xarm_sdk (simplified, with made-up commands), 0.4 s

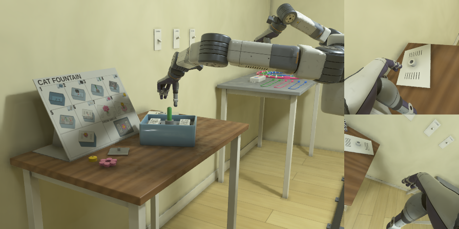R 530 -137 299, 0 0 -100, 100 0 0, 96, tips 15 -12 123, 21 106 124, 4 106 125, -13 107 122, -28 104 102. L 734 259 119, 12 -1 -99, -96 26 -12, 96, tips 15 12 123, 24 -106 124, 6 -107 125, -10 -40 66, -22 -40 59. Base. Camera -389 1300 434, 71 -67 -24, -68 -73 0
right.set_servo_cartesian([530.0, -136.7, 299.1, 180.0, 0.0, 90.0])
right.set_gripper_position(850)
right.move_thumb(15.0, -12.0, 123.1)
right.move_index(21.1, 105.6, 124.2)
right.move_middle(4.0, 106.3, 125.3)
right.move_ring(-12.5, 106.7, 121.6)
right.move_little(-28.1, 104.4, 102.2)
left.set_servo_cartesian([734.3, 259.5, 119.0, -173.2, 1.1, -105.3])
left.set_gripper_position(850)
left.move_thumb(15.1, 11.8, 123.1)
left.move_index(23.8, -106.1, 124.0)
left.move_middle(5.9, -106.7, 125.5)
left.move_ring(-9.9, -40.2, 65.9)
left.move_little(-21.7, -39.6, 59.1)
base.move(0.0, 0.0, 0.0)

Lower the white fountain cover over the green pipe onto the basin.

right.set_servo_cartesian([529.8, -136.8, 298.7, 180.0, 0.0, 90.0])
right.move_thumb(14.9, -12.0, 123.1)
left.set_servo_cartesian([817.5, 217.5, 99.2, -169.8, 0.4, -91.4])
left.move_thumb(15.0, 12.1, 123.5)
left.move_index(23.7, -106.5, 124.2)
left.move_middle(5.9, -106.8, 125.4)
left.move_ring(-9.9, -40.1, 65.5)
left.move_little(-21.5, -39.6, 58.4)
base.move(0.0, 0.2, 0.0)
